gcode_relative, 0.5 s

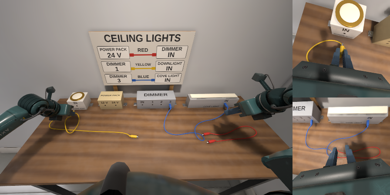R 347 -419 155, 50 5 -86, 10 -100 0, 26. L 576 287 47, 52 -9 -85, -19 -98 -1, 11. Base. Head -12 42. Camera 111 -17 512, 73 -15 -67, -20 -98 0

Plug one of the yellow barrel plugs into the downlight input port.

T2 G91 G1 X16.8 Y-2.3 Z-2.2 A-0.1 B-0.5 C0.5 S0.5
